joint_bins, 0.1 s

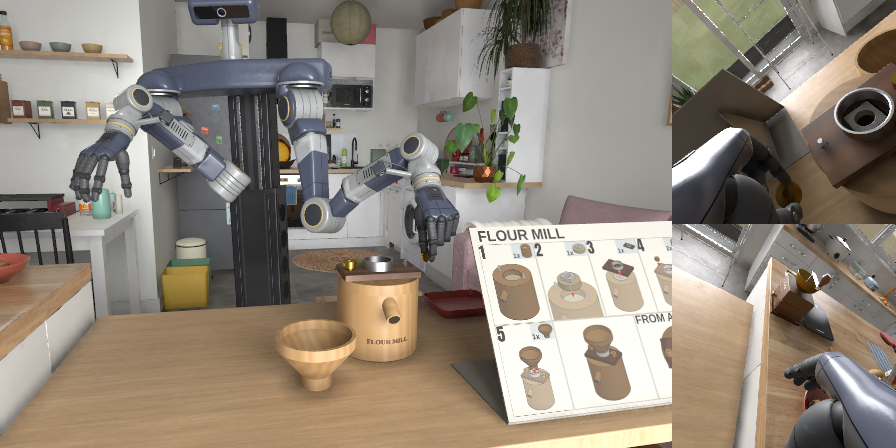R joints -70 54 62 123 -47 -95 -29, 442 -154 295, 4 0 -100, 100 1 4, 96, tips 15 -12 123, 21 106 124, 4 106 125, -13 107 122, -28 104 102. L joints 43 26 24 94 16 -93 -41, 365 518 180, 0 -1 -100, -93 -37 1, 10, tips 15 -29 124, 16 -65 125, 6 -44 65, -10 -41 58, -22 -40 52. Torso joints 646. Base. Camera 1319 507 401, -97 -19 -17, -19 98 0

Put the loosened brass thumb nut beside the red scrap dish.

128 128 128 128 128 128 128 255 128 128 128 128 128 128 128 128 128 128 128 128 128 128 128 131 122 130 119 132 140 119 0 128 128 128 128 128 128 128 128 128 128 128 128 128 128 128 128 128 128 128
